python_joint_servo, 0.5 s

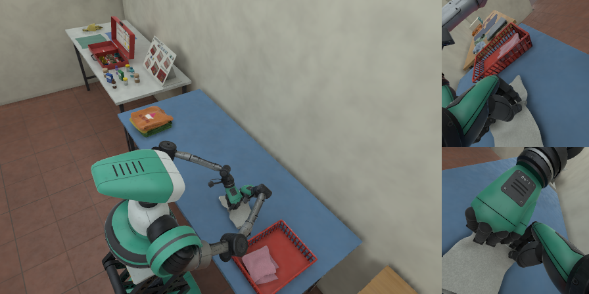R joints 62 9 -47 54 74 -77 -63, 573 7 62, 0 0 -100, -1 100 0, 1, tips 15 36 125, 21 53 126, 2 52 126, -13 47 122, -28 49 109. L joints 72 33 -81 88 95 -57 -45, 480 9 61, -1 1 -100, 0 100 1, 0, tips 14 -36 124, 21 -52 126, 3 -50 127, -13 -49 123, -27 -49 109. Torso joints 261. Base. Camera -141 -636 1395, 44 56 -70, 83 -56 7
right.servo_j([1.084, 0.149, -0.819, 0.938, 1.298, -1.343, -1.104])
right.gripper.move(0.001)
right.move_thumb(0.015, 0.036, 0.125)
right.move_index(0.021, 0.053, 0.126)
right.move_middle(0.002, 0.052, 0.126)
right.move_ring(-0.013, 0.047, 0.122)
right.move_little(-0.028, 0.049, 0.109)
left.servo_j([1.252, 0.581, -1.408, 1.527, 1.666, -0.991, -0.789])
left.gripper.move(0.000)
left.move_thumb(0.014, -0.036, 0.124)
left.move_index(0.021, -0.052, 0.126)
left.move_middle(0.003, -0.050, 0.127)
left.move_ring(-0.013, -0.049, 0.123)
left.move_little(-0.027, -0.049, 0.109)
torso.move(0.261)
base.move(0.000, 0.000, 0.000)

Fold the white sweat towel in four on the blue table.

right.servo_j([1.104, 0.171, -0.808, 0.996, 1.298, -1.383, -1.059])
right.gripper.move(0.000)
right.move_thumb(0.021, 0.078, 0.102)
right.move_index(0.018, 0.026, 0.113)
right.move_middle(0.005, 0.041, 0.119)
left.servo_j([1.285, 0.590, -1.388, 1.563, 1.673, -1.030, -0.744])
left.move_thumb(0.020, -0.076, 0.103)
left.move_index(0.019, -0.029, 0.114)
left.move_middle(0.005, -0.035, 0.118)
left.move_ring(-0.012, -0.043, 0.119)
left.move_little(-0.027, -0.050, 0.109)
